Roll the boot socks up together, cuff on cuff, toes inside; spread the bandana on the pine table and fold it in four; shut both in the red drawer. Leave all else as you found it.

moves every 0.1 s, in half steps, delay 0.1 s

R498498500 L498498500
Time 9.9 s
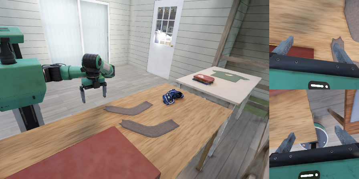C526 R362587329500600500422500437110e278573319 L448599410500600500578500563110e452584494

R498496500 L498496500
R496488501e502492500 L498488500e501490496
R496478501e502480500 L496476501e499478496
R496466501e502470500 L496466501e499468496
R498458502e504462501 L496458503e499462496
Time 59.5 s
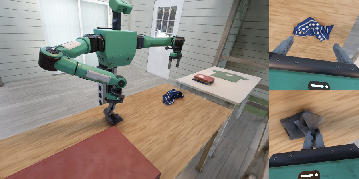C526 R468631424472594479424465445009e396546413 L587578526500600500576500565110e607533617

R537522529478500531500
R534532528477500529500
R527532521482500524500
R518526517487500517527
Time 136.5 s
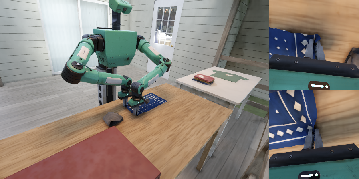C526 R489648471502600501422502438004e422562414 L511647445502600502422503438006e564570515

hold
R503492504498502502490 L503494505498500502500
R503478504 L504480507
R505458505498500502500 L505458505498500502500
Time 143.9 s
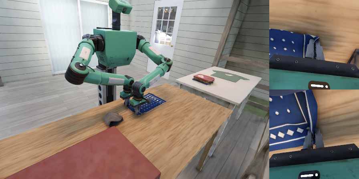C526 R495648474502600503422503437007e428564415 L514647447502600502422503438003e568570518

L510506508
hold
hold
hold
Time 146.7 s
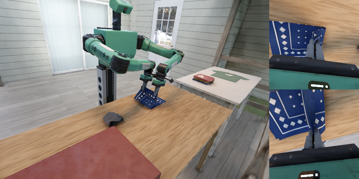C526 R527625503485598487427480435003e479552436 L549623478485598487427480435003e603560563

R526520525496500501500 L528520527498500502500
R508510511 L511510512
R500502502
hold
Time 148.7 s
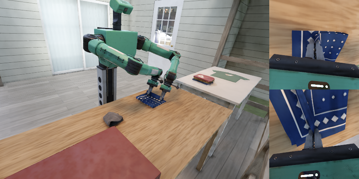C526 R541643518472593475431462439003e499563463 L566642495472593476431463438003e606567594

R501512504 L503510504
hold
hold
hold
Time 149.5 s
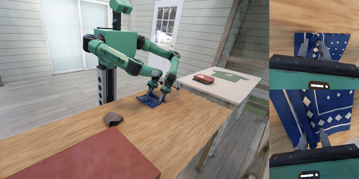C526 R541645519472593475431462438030e500565465 L567645496472593476431463438030e605568595

R503498504505500493500 L503498505505500493500
R508498509510500488500 L508498509512500487500
R513496514518500480500 L513494514518500480500
R520496520523500475500 L521494522523500473500
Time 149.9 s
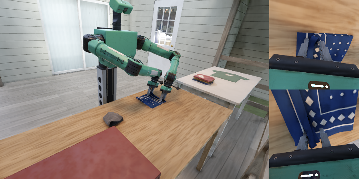C526 R543645520478595479429470437030e499565463 L568645497478595480429470436030e606567594

R533496530525500472500 L533496532525500472500e505478474
R543498542523500473500 L543498540523500473500e505478485
R548492547521500475500 L550492547521500475500e505478495
R544482544520500480500 L544482544520500480500e506478501
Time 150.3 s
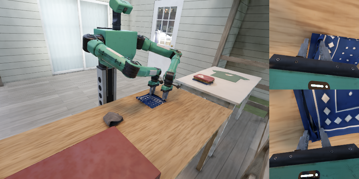C526 R550645527496600496425495434030e496567459 L576644504497600497426495433030e607563589

R526454525513500485500 L523454524514500487500e506474499
R500430502 L498432498e506470491
R468424474500500500500 L463426469500500500500
R441436453497500505500 L438436447496500503500
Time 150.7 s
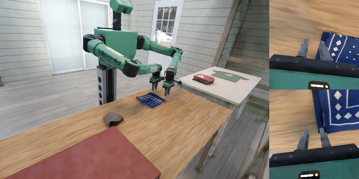C526 R553633530504600504425506434030e494563455 L578633506504600504426505433030e608557588

R430440439495500505500 L425440434497500505500
R430444439495500505500 L425444434497500505500
R443454450495500505500 L438454445496500503500
R456466466497500505500 L454466462496500503500
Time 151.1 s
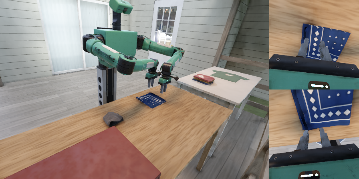C526 R541623519502600501425502433030e488556445 L565622494501600502426502433030e607556576

R476482482 L476480482
hold
hold
R498498500 L498500500
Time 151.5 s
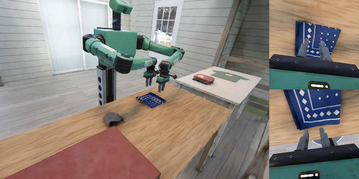C526 R537619516500600500425500433030e484553440 L561619490500600501426501433030e606555570

hold
hold
L496498499
R496498499 L493498497
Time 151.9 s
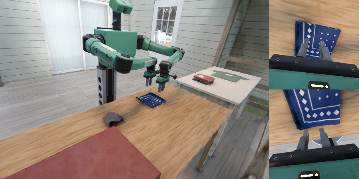C526 R537619515500600500425500434030e484553440 L561619490500600501426500433030e606555570

L493498497
hold
hold
R496498499500502500500 L496500499500500500503
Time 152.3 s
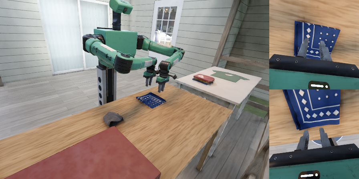C526 R537619515500600500425500434030e484553440 L560619490500600501426501433030e606555570

R487494484498508498500 L491502496
R475488466497516496500 L486506491500502500506
R454480436497528495500e441494449 L476510480502502498500e492502469
R437478411494538493500 L466516472502502498507e484506452
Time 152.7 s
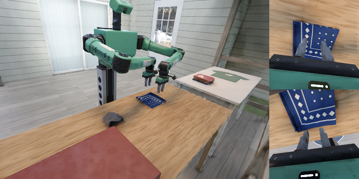C526 R534618511502600498420500440030e481552437 L559620489500600501425500433038e605556568

R425480393494540493500 L457518468
R420482388494538493500 L457522468502500498507
R420486388497534495500 L459522470502502498500
R418488388497532495500 L459522470502502498506
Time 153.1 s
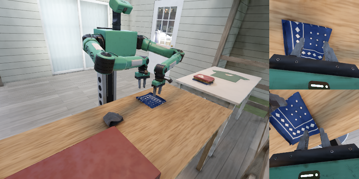C526 R517614486506600494406504466030e453549419 L550625481502600502425503434052e600559556

R418490386497530495500 L459520470502502498500
R420490388497528495500 L463518471
R420492388497526495500 L471514479500500498500
R420492390497526495500 L481508488500500498500
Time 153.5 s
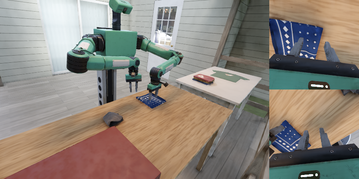C526 R500612461509599491401508487030e421546412 L543630475503600503424505435058e596562547

R420494390497526495500e356484505 L491502496
R422494389497524495500e358486515 L498500500500500500503
R422496387497524495500e362488524
R420496390497524495500e372490532
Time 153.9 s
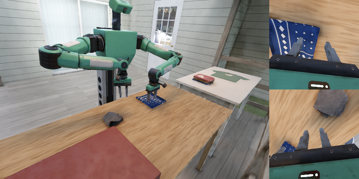C526 R486611441511599488401512502030e397544413 L541630474504600504424505435061e595562546

R422498389499524494500e385492538
R422498387498526492500e394490542
R422500387498526492500
R420500388498526492500
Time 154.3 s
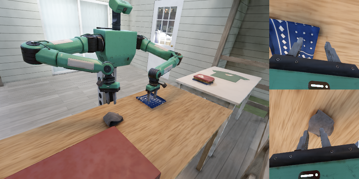C526 R469611417514598485403517520030e372542421 L541630474504600504424505435061e595562546

R420502388499526494500
R420504388498526492500
R422506389498528490500
R423508391498530490500
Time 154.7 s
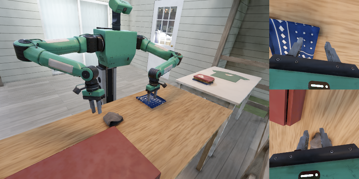C526 R450613390517597481411523540030e355541431 L541630474504600504424505435061e595562546

R423510391498532490500
R423516391500534488500
R428526396499538486500
R437532409499538486500
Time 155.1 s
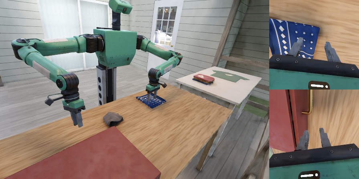C526 R435617367520595477426530560030e351542435 L541630474504600503424505435061e595562546

R454532432500530488500
R471524459500520492500e510500490
R488512482499510496500
hold
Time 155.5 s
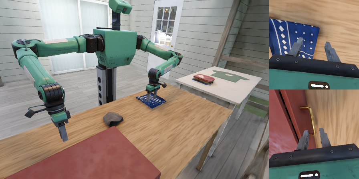C526 R427622356523594474439534571030e352542434 L541630474504600504424505435061e595562546

hold
hold
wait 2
R503498504
R506496507 L503498505
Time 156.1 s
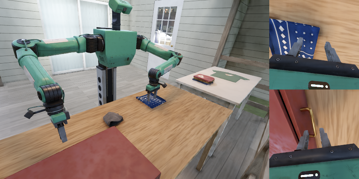C526 R427622356522594474439534571030e352542434 L541630474504600504424505435061e595562546

hold
L503498504
hold
hold
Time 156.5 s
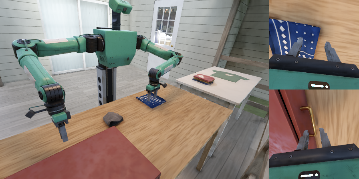C526 R428622357522594474438534571030e352542434 L542630474504600504424505435061e595562546

R504516499
R507534494
R512548489
R512552487
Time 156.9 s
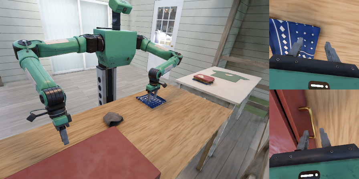C526 R429629355522594474439534571030e355543431 L542630474504600504424505435061e595562546

R512546489
R507532493
R504514497
hold
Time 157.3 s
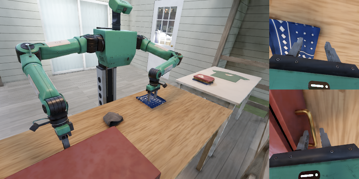C526 R431636353522594474438534571030e359546429 L542630474504600504424505435061e595562546

hold
R501496504500500500470
hold
hold
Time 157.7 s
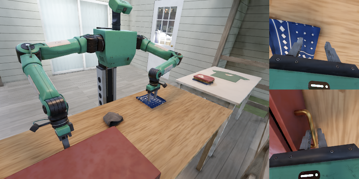C526 R431636353523594474439534571012e359546429 L542630474504600504424505435061e595562546

hold
R501498504500502500500
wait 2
R499498504
R493498514
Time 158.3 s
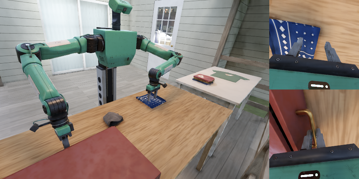C526 R431636353522594474438534570012e359546429 L542630474504600504424505435061e595562546

R481498526
R464498546
R451498561
R443498571
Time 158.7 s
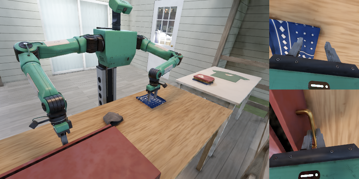C526 R426636358522594473438535570012e355545432 L542630474503600504424505435061e595562546

R438498576502502500500
R438498576
R438498576502502500500
R440498575
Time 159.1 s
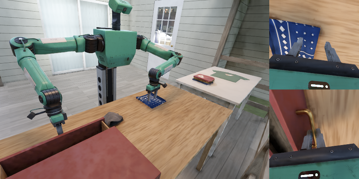C526 R414636373523594473438535570012e342541443 L542630474504600504424505435061e595562546

R438498578502500500500
R440498577
R440498575500500500500
R443498573
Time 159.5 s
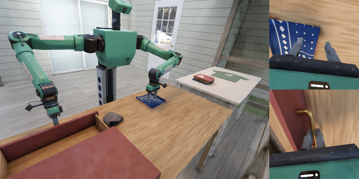C526 R401636387523593472438536569012e332535455 L542630474504600504424505435061e595562546

R446498568
R460498555
R475498538
R488498523
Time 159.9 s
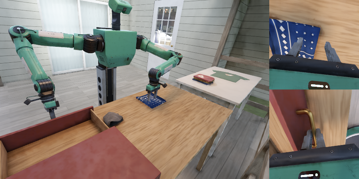C526 R391636399523593472438536569012e326528466 L542630474504600504424505435061e595562546

hold
hold
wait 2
R503498505502500500518
hold
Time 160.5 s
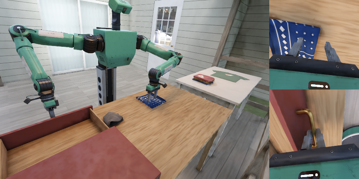C526 R390636400523593472438536569012e326527468 L542630474504600504424505435061e595562546

hold
hold
R500496500
R497484505
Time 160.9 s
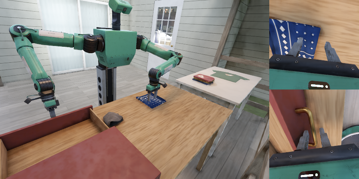C526 R391636401523594473438535570030e326527468 L542630474504600504424505435061e595562546

R494466511
R493442518500498502500
R502422518503496504507e486484540
R525420513506490509500e495496515
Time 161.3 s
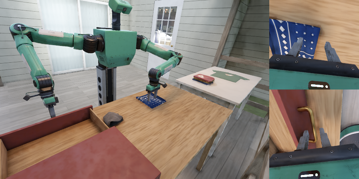C526 R389628403522594473437535569030e323524475 L542630474504600504424505435061e595562546

R550424504509482513507e505508485
R571432496513476516500e518520449
R582434492516474517507e530532427
R586436491516472519500
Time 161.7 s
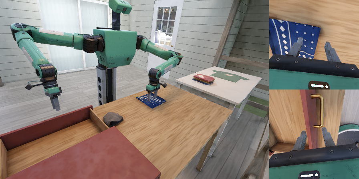C526 R398615403517597481427525564044e324525471 L542630474504600504424505435061e595562546

R584436491516472519507
R582438492514474518500
R574442493513476516500
R558454496511482512500
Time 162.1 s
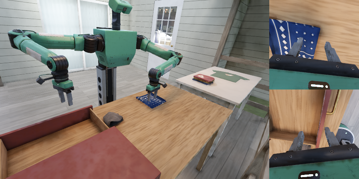C526 R415602401507600495414508550058e334533453 L542630474504600504424505435061e595562546

R538468496508488509500
R518484500503494505500
R505494503500498502503
hold
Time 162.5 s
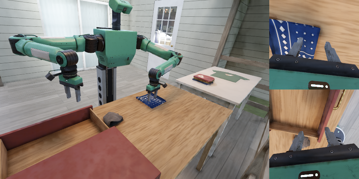C526 R424595399500600501409499541058e342538443 L542630474504600504424505435061e595562546

hold
hold
hold
hold
hold
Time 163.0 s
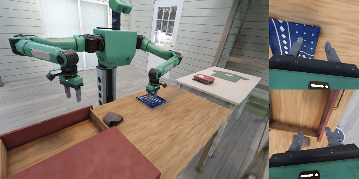C526 R424595399500600501409499541061e342538443 L542630474504600504424505435061e595562546

R498498502
hold
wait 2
R513502516500490500500 L501506504
R529506533500480500503 L501514504500500500503
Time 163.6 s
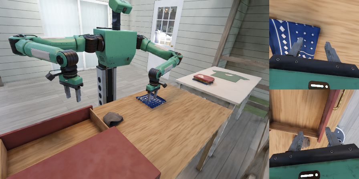C526 R424595399500600501409500541061e342538443 L542630474504600504424505435061e595562546

R553514559500468498500 L503530505
R571520577502464498500 L503542505
R586524591502464498500 L501540504498500500500
R591528598502468500500 L500530502
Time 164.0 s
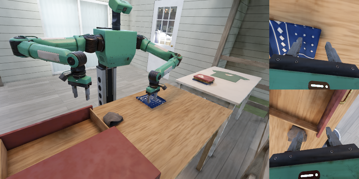C526 R436599412500600501402500520064e348541437 L542637475504600504424505435064e594566547

R592530600500472500500 L500514502
R591528598500476498503e583540444
R591528598502478498500e595542444
R589530598502480498500e603542446
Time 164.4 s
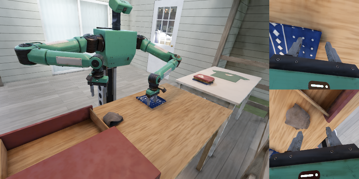C526 R453604429500600501400500502064e359547429 L542640475503600503424505435064e594567547

R591532598500480498500
R591532598500478498500
R589532598502478500500
R591534598502478498500
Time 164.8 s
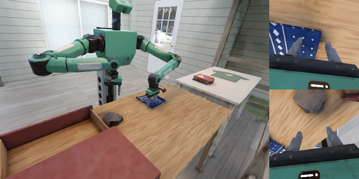C526 R472611449501600502401501487067e383557419 L542640475503600503424505435064e594567547

R589534596500480498500
R589536596500480498500
R589538596500478498500
R589540596500476498500
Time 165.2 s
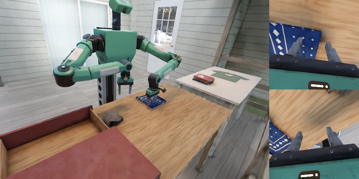C526 R490619469501600502404502472067e412569416 L542640475503600503424505435064e594567547

R587544595502474498500
R584546593502472498500
R579552586499468496500
R568556574499466496500
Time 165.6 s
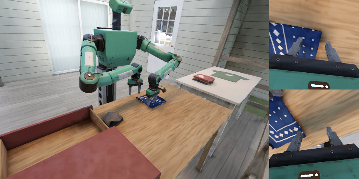C526 R509628488501600503411503455067e440579424 L542640475503600503424504435064e594567547

R550548555502470498500
R531534534502476498500
R513518514
R503506504500496498500
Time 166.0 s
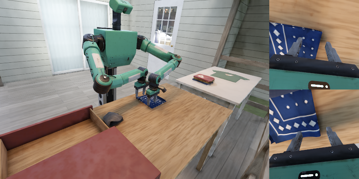C526 R521638500502600503422504437067e455584432 L543640475503600503424504435064e594567547

hold
R498498500
hold
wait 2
R496498499 L498498500
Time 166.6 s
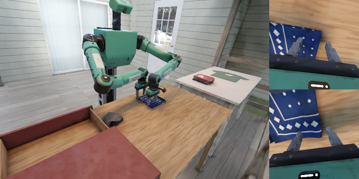C526 R521639501503600503424504436067e455584432 L543640475503600503424504435064e594567547

hold
hold
hold
R498504502 L498504500
R498508502 L498508500
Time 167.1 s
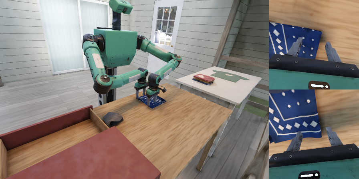C526 R521639501503600503424504436067e455584432 L542640475503600503424504435064e594568547

R498510500 L498510500
R500508500 L498508500
R498506500
hold
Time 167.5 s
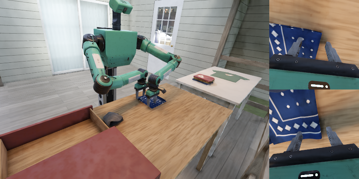C526 R521641500503600503424504436067e455585432 L542642475503600503424504435064e593569547

hold
hold
R498512502 L498512502
R498536502 L498534502
R498544502 L498542502
